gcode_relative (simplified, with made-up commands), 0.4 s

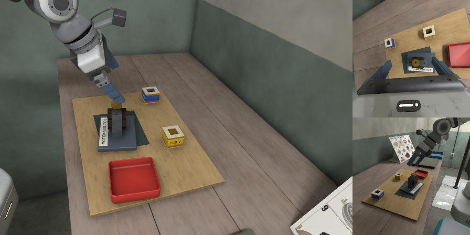R 422 249 1017, 45 31 -84, 12 -95 -29, 110. Camera 438 -328 1305, 20 81 -56, 98 -17 10

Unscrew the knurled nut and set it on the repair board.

G91 G1 X0.1 Y1.7 Z-6.0 A-1.6 B7.8 C-6.2 S70.0
